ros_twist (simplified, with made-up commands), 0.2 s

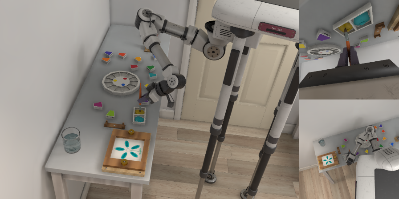R 472 313 90, 72 8 -69, -12 99 -1, 9. Base. Camera -74 1442 1099, 32 -71 -63, -89 -44 5

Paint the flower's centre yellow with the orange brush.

twist: {linear: {x: 0.000, y: 0.000, z: 0.000}, angular: {x: 0.00, y: 0.00, z: 0.00}}
gripper: {position: 0.000}
cmd_vel: {linear: {x: 0.000, y: 0.000}, angular: {z: 0.00}}
